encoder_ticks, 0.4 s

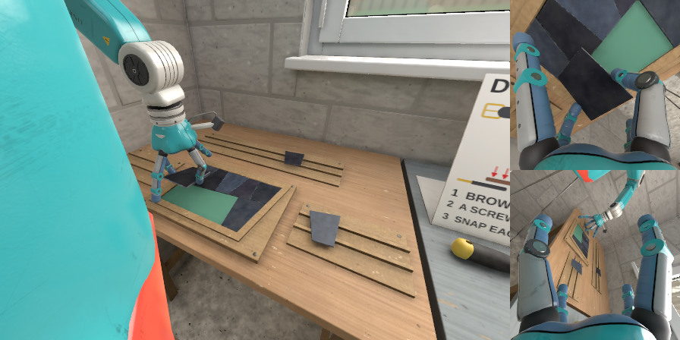R joints 19 27 -18 100 116 -85 2, 335 -90 206, -35 93 -7, 89 36 27, 126, tips 0 -73 123, 72 0 123, 0 72 123, -72 0 123. L joints 17 104 -62 137 -121 48 -6, 207 441 63, 3 1 -100, 49 -87 1, 59, tips 0 36 123, 88 0 115, 0 -36 123, -81 0 119. Torso joints 468. Base. Head 54 34. Camera 128 71 313, 49 67 -57, 81 -59 0
2264,2352,1841,3191,3373,1085,2067,126,0,-73,123,72,0,123,0,72,123,-72,0,123,2238,3236,1337,3612,677,2591,1979,59,0,36,123,88,0,115,0,-36,123,-81,0,119,468,0,0,2048,2661,2440

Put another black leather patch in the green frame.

2264,2352,1841,3192,3373,1086,2067,126,0,-73,123,72,0,123,0,72,123,-72,0,123,2321,3029,1325,3606,637,2781,2099,45,0,30,122,89,0,115,0,-29,122,-82,0,119,468,0,0,2048,2661,2440
